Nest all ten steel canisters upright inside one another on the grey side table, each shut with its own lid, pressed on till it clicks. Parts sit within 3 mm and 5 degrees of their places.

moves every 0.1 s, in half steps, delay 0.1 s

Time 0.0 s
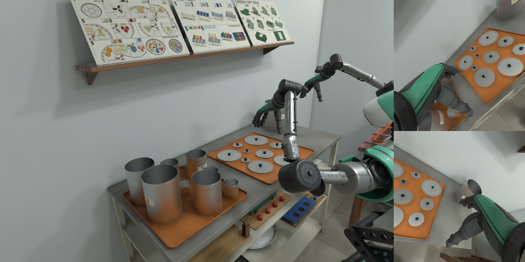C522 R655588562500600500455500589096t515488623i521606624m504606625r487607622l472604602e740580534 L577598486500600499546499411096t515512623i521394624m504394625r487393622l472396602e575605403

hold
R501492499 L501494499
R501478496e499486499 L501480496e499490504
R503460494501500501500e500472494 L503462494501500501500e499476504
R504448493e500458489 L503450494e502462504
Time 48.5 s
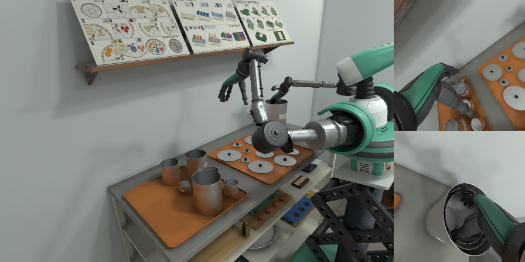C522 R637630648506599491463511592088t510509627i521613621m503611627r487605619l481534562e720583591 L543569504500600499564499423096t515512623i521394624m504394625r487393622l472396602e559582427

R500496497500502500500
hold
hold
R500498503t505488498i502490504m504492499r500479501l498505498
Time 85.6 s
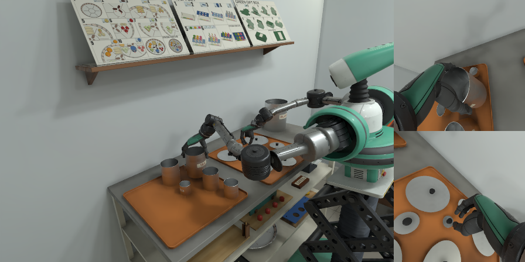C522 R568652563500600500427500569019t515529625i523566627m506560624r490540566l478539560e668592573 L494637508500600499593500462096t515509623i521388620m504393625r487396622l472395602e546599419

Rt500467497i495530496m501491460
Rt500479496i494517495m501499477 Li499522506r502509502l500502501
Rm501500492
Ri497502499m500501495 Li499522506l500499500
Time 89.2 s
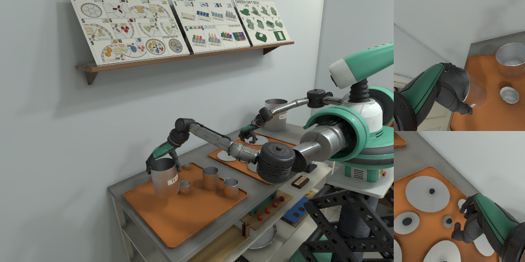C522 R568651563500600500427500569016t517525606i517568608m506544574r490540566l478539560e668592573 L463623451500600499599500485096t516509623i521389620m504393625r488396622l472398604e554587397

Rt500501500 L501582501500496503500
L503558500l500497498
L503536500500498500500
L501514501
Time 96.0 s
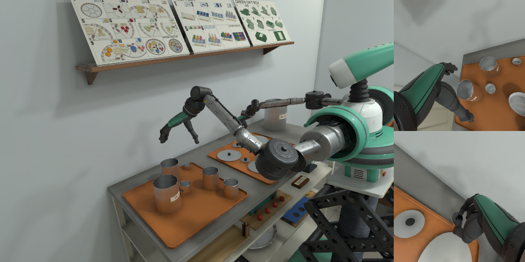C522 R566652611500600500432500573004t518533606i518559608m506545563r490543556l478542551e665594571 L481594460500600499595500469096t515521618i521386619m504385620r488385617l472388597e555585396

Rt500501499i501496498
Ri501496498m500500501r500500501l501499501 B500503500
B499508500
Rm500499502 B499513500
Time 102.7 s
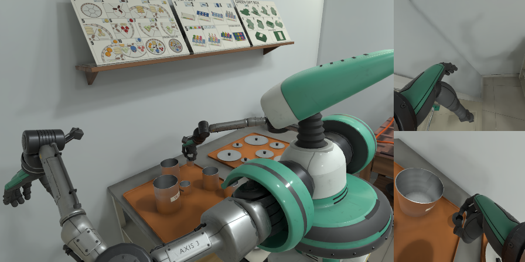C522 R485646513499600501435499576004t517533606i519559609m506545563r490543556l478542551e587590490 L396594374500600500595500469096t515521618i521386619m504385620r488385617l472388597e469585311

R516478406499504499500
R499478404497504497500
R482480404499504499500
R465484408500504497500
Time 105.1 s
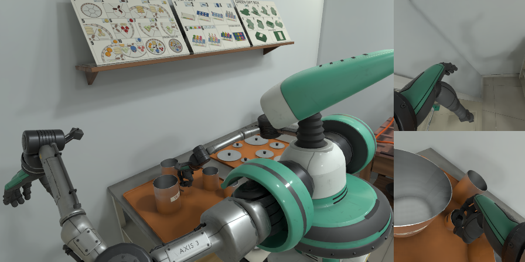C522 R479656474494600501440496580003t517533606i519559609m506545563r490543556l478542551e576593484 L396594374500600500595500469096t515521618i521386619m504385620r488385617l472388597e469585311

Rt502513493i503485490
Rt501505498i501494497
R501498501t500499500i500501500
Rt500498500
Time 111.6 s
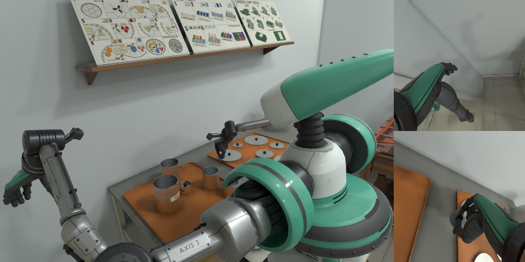C522 R522651525500600500470500595004t518533606i518559608m507545563r490542556l478542551e615590495 L396594374500600500595500469096t515521618i521386619m504385620r488385617l472388597e469585311

R405490453
R414488440
R422486428
R433488419
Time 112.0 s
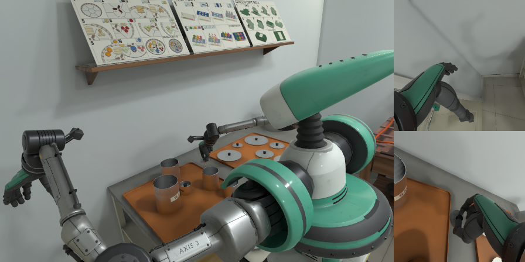C522 R501649515500600500470500596004t518533606i518559608m507545563r490543556l478542551e594589492 L395594375500600500595500469096t515521618i521386619m504385620r488385617l472388597e469585311

R444490410500502500500
R454492406
R458492401
R461496401
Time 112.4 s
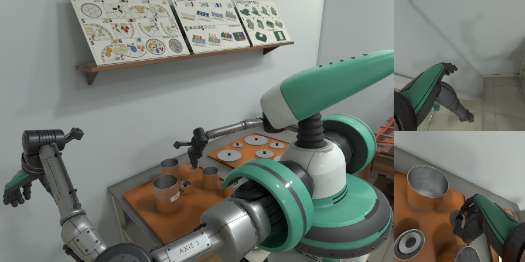C522 R488646496500600500471500596004t518533606i518559608m507545563r490543556l478542551e580589486 L396594374500600500595500469096t515521618i521386619m504385620r488385617l472388597e469585311

R462502405
R472516428
R483528454
R494522480
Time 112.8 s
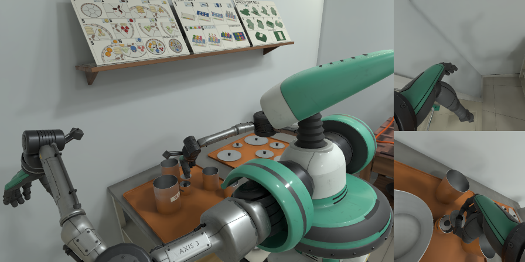C522 R480647476500600500471500596004t518533606i518559608m507545563r490543556l478542551e569589479 L395594374500600500595500469096t515521618i521386619m504385620r488385617l472388597e469585311

R498506496
hold
hold
R501504501t500508496i502490495
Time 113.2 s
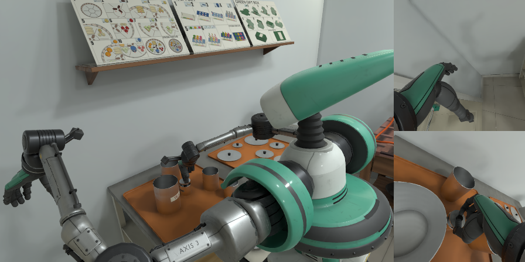C522 R480650474500600500471500596004t518533606i518559608m507545563r490543556l478542551e567591477 L396594375500600500595500469096t515521618i521386619m504385620r488385617l472388597e469585311

R501512501t501513493i503485491m500500501r500499501
R500520500t502516491i504483489
R500522500501500501500t502517491i504482489
R500520500m500500499r500501499
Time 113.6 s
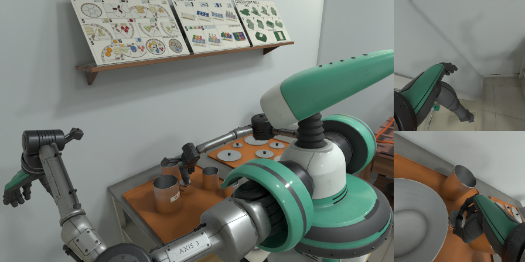C522 R480653474500600500471500596004t518533606i519559608m507545563r490542556l478542551e567592477 L396594374500600500595500469096t515521618i521386619m504385620r488385617l472388597e469585311

R501518499t501518490
R501526501
R501530501
R501528501
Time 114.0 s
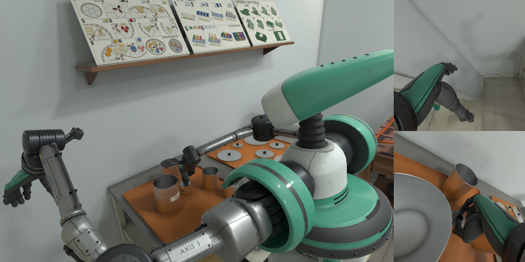C522 R479654474499600501471498596004t518533606i518559607m507545563r490543556l478542551e567593477 L396594374500600500595500469096t515521618i521386619m504385620r488385617l472388597e469585311

hold
hold
hold
hold
R503508503
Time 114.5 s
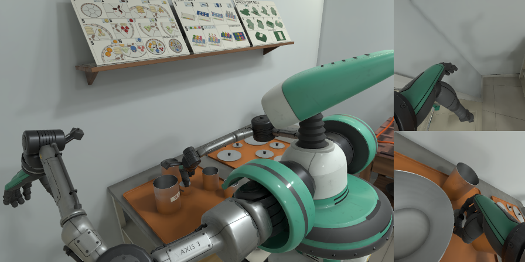C522 R479655473498600501471498596003t518534604i518560608m507545562r490543556l478542551e567593477 L396594374500600500595500469096t515521618i521386619m504385620r488385617l472388597e469585311

R503492503
R506468500499504499500
R515444492500506500500
R540436474500510500500
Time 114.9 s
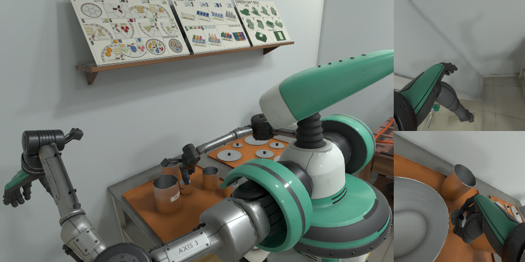C522 R480651474499600501473499596003t517534605i518560609m507545562r490543556l478542551e567592477 L395594375500600500595500469096t515521618i521386619m504385620r488385617l472388597e469585311

R564442461499512499500
R577454454499514499500i504480487e529488521
R580464454499514499500e525480517
R585470458500514497500e529452516
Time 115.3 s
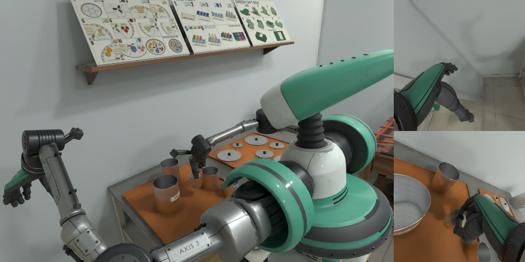C522 R494640465499600500482500598003t517534605i518560609m507545562r490543556l478542551e572587481 L396594374500600500595500469096t515521618i521386619m504385620r488385617l472388597e469585311

R591472467500514497500e536426514
R596470482500514497500e544416511
R598472498500514497500e557418512
R597476516500514497500e568422509
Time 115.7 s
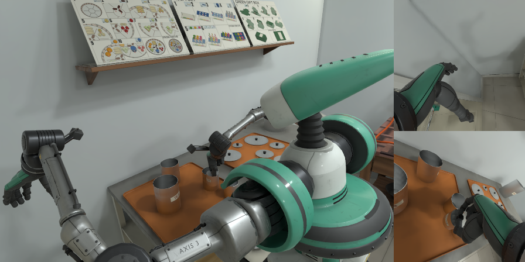C522 R514633459499600501492499600003t517534605i519559609m507545562r490543556l478542551e580573485 L395594374500600500595500469096t515521618i521386619m504385620r488385617l472388597e469585311

R592484528497514497500e575436507
R569504523497512497500
R542522514500508497500
R517518508500504497500
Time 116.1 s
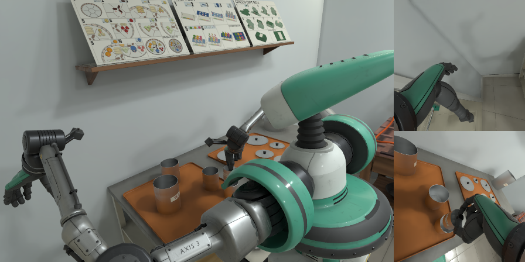C522 R530632464499600500501500600003t517534605i519559609m507545562r490543556l478542551e595561487 L396594374500600500595500469096t515521618i521386619m504385620r488385617l472388597e469585311

hold
R500500500
hold
hold
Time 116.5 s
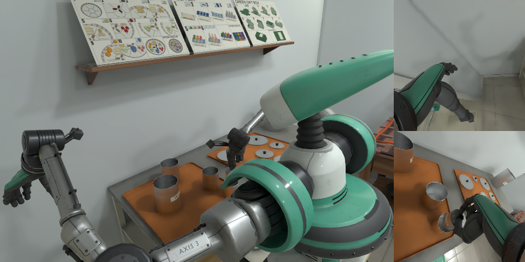C522 R532634464500600500502500600003t517534605i519559609m507545562r490543556l478542551e596562488 L395594374500600500595500469096t515521618i521386619m504385620r488385617l472388597e469585311

R497508497
R495516493
R497522494t503517491
R499528499
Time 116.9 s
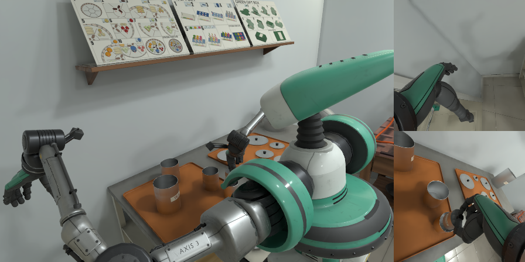C522 R531636463500600500502500600003t517534605i519559609m507545562r490543556l478542551e594563488 L396594374500600500595500469096t515521618i521386619m504385620r488385617l472388597e469585311

R500536500
R500542500
R501544499501500499500
R500540497
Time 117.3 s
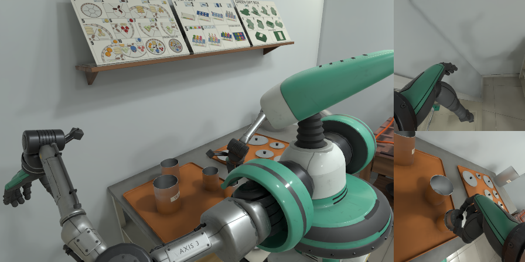C522 R531645463501600500502500600003t518534605i519559609m507545562r490543556l478542551e592567488 L396594374500600500595500469096t515521618i521386619m504385620r488385617l472388597e469585311

R500530500
R500518500
R501510499499500499500
hold
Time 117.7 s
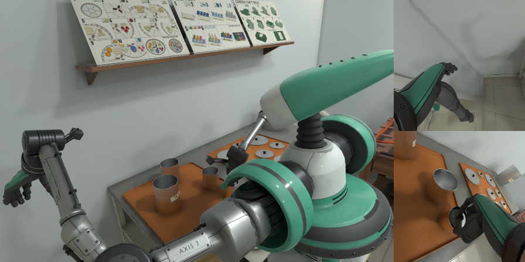C522 R531651463501600501502499600003t518534605i519559609m507545562r490543556l478542551e589570488 L396594374500600500595500469096t515521618i521386619m504385620r488385617l472388597e469585311

hold
R500502500500500500500
hold
R501500501
hold
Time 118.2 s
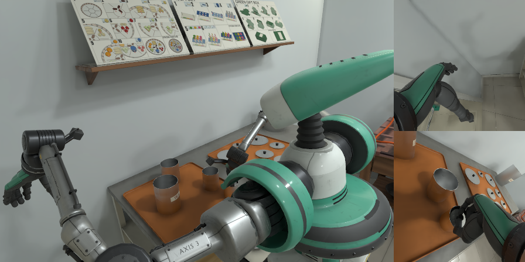C522 R531651463501600501502499600003t518534605i519559609m507545562r490543556l478542551e589570488 L396594374500600500595500469096t515521618i521386619m504385620r488385617l472388597e469585311

hold
hold
R501498501
hold
R502498504
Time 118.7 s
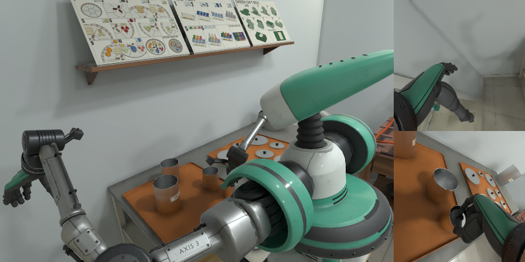C522 R531651463502600500502500600003t518534605i519559609m507545562r490543556l478542551e589570488 L396594374500600500595500469096t515521618i521386619m504385620r488385617l472388597e469585311

hold
hold
hold
Rt501509496i501489494
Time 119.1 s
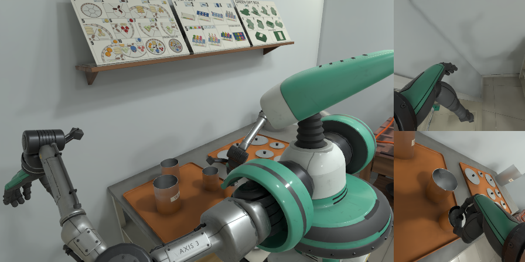C522 R531651464502600500502500600003t518534605i519559609m507545562r490543556l478542551e590570488 L396594374500600500595500469096t515521618i521386619m504385620r488385617l472388597e469585311

Rt500499500i500499500
R500498500i500501500
Rt500498500i501502500
R500496500t500498500i500502499
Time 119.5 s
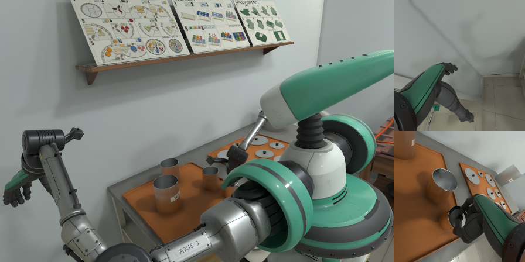C522 R531651464502600500502500600005t518533606i518561610m507545562r490543556l478542551e590570488 L396594374500600500595500469096t515521618i521386619m504385620r488385617l472388597e469585311

R501490499t500497501i500502499
R503468500t499493502i499508499m500499504r500498504l500499501
R501448501t500495501i499506499m500498507r500499503l501498505
R500460500t500497500m500498508r500498507l500499504
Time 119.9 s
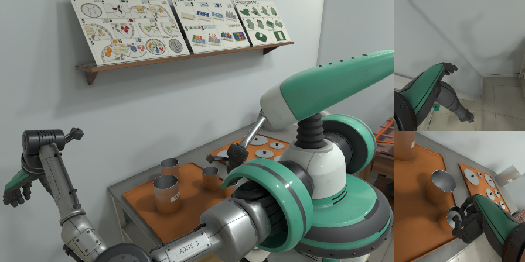C522 R531647464502600500502500600010t518529607i518564609m507544563r490543556l478541551e591568488 L395594374500600500595500469096t515521618i521386619m504385620r488385617l472388597e469585311

R501486499m500500506r500500504l500499503
R500498500m500501505r500500504l500500502
Rr500500502
Rr500500502l500500502
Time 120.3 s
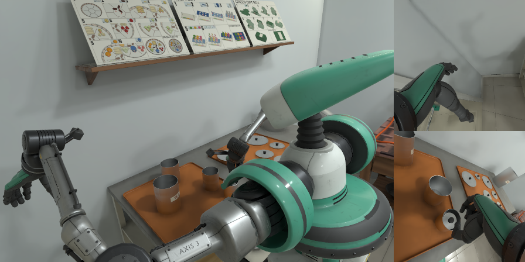C522 R531642464502600500502500600015t518526607i518568608m507543572r490541563l478540556e592566488 L396594374500600500595500469096t515521618i521386619m504385620r488385617l472388597e469585311

hold
R501498496t499495500i499505499r500500502l500500502
R500500489497500500500t498490501i498510500r500499501
R498500482494500500500t497486508i498515508
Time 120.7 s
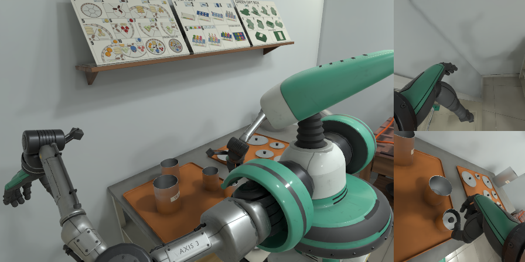C522 R531642463502600500502500600019t517523607i517571608m507544574r490541565l478540558e592566488 L396594374500600500595500469096t515521618i521386619m504385620r488385617l472388597e469585311

R498500482494500500500t498485514i498517517r500499501
R498500482494500500500t499486515i499510515l501499501
R498500482494500500500t501492510
R498500482494500500500t502496504i500501502
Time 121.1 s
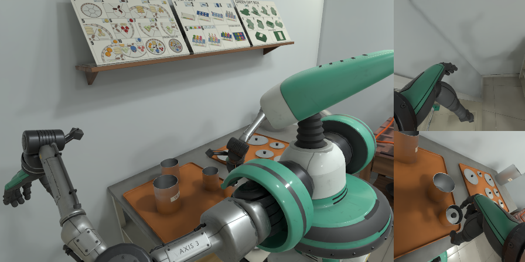C522 R531642459501600496502504600046t515505622i515590624m507544574r490540566l479539559e591567488 L396594374500600500595500469096t515521618i521386619m504385620r488385617l472388597e469585311

R501500482494500500500t501499501
R501500482493500502500t499499500
R498500482t499499500
R498500482496500502500
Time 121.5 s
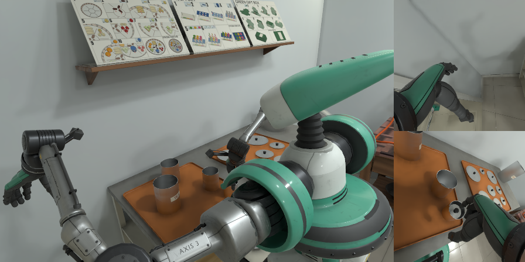C522 R531642455500600491502509600049t515503624i515591625m507544574r490540566l479539560e590567488 L396594374500600500595500469096t515521618i521386619m504385620r488385617l472388597e469585311

R498500482494500500500
R499500480494500500500
R498500482494500500500
R499504486494500500500
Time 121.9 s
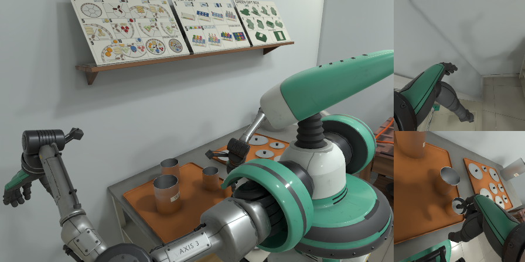C522 R530643450500599488502512599050t515503624i515591625m507544574r490540566l479539560e588568487 L396594374500600500595500469096t515521618i521386619m504385620r488385617l472388597e469585311

R500512494
R501516499
R500512500
R500506503
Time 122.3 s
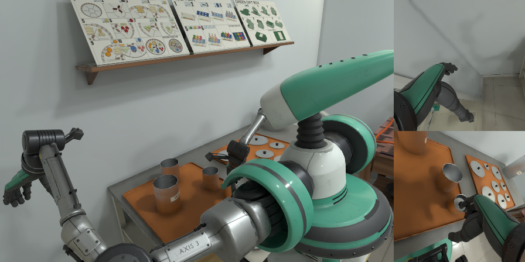C522 R530645449500599486502514599050t515503624i515591625m507544574r490540566l479539560e587569487 L396594374500600500595500469096t515521618i521386619m504385620r488385617l472388597e469585311

R502502507
hold
hold
R500498500
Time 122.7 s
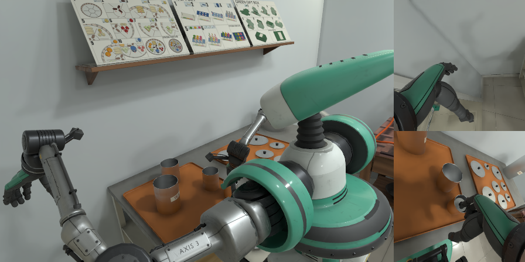C522 R530646450500599486502514599049t515503624i515590625m507544574r490540566l479539560e588570488 L396594374500600500595500469096t515521618i521386619m504385620r488385617l472388597e469585311

R500494500
R501482499
R501466501
R500464503e510480498
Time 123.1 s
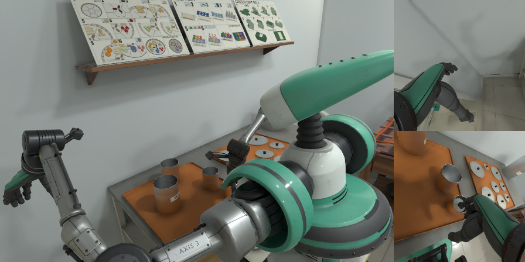C522 R530643450500599486502514599049t515503624i515590625m507544574r490540566l479539560e588569488 L395594374500600500595500469096t515521618i521386619m504385620r488385617l472388597e469585311

Re507484498
hold
R501500499500500500500
hold
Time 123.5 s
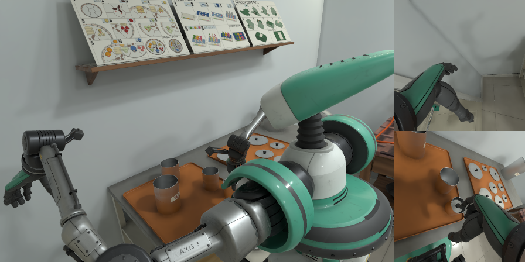C522 R530640450500599486502514599049t515503624i515590625m507544574r490540566l479539560e589566487 L396594374500600500595500469096t515521618i521386619m504385620r488385617l472388597e469586311

R503502517t500503497i500495493
R509506544503498500500t500509490i501489484
R516506572503496500500t500512483i501489483
R519508591503496500500t501510485i502491489
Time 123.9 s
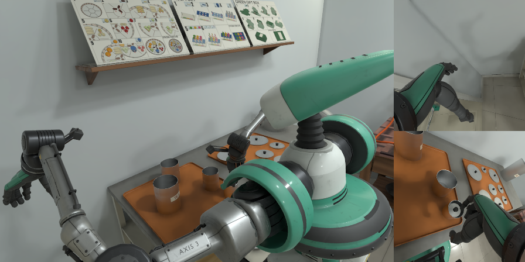C522 R531640457500599487501513599038t516510619i515581615m507544574r490540566l479539560e593566489 L395594374500600500595500469096t515521618i521386619m504385620r488385617l472388597e469585311

R521510601504496501500t501510491i502490496
R522510602504496501500t501510497i501491499
R522508602504496501500t500505499i500495500
R522508602504496501500i500498500
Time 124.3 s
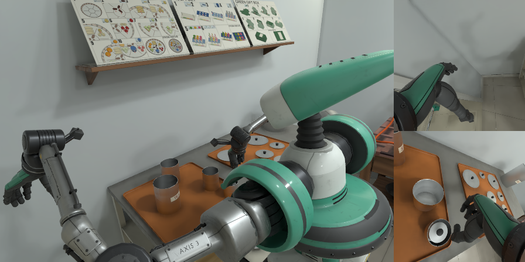C522 R536642479500599489498511599019t517522607i517569607m507544574r490540566l479539560e609569493 L396594375500600500595500469096t515521618i521386619m504385620r488385617l472388597e469585311

R522510602504494501500i500499500e562508500
R520510603506494500500t500501500
R520508603507496501500t500499500
R522510602504496501500t500503499i500496499r500500499l500500499
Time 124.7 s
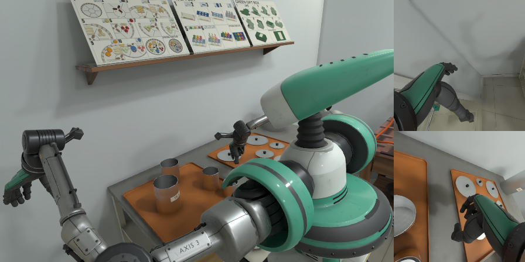C522 R540645501501600492494508599018t516523606i517568608m507544574r490540566l479539560e622571493 L396594374500600500595500469096t515521618i521386619m504385620r488385617l472388597e469585311

R522510602504496501500t501502500i500500501l500501500
R520510603504496501500i500498500
R520508603506496503500i500502500l500500501
R521508601504496501500t500501500i500501500
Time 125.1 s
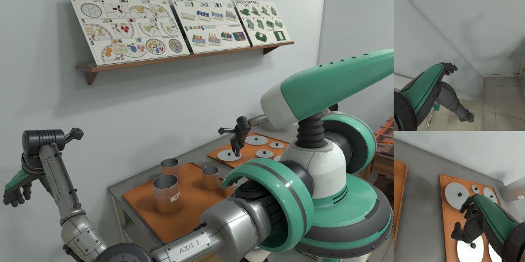C522 R545647524500600494490506599015t517525606i517567608m507544574r490540566l479540560e630575493 L396594374500600500595500469096t515521618i521386619m504385620r488385617l472388597e469585311

R521510601504496501500
R520510603506496503500e496504502
R520510603504496501500
R518508601506496500500
